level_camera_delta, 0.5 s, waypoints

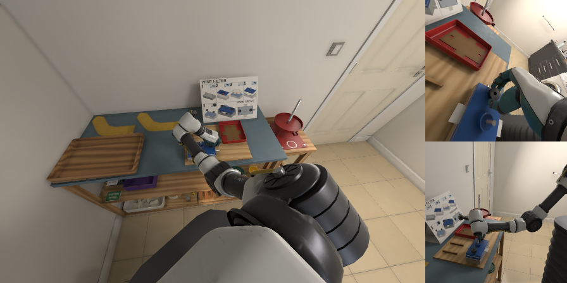R -6 644 520, 0 100 0, 100 0 6, 26, tips 15 26 124, 24 66 125, 6 67 125, -10 43 56, -22 42 51. Base. Head -41 50. Camera 1539, 0 77 64, 100 0 0

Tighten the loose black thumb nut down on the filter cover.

R500501500500395501512t499494500i499507500m500506500r500498508l501497506 B500500500
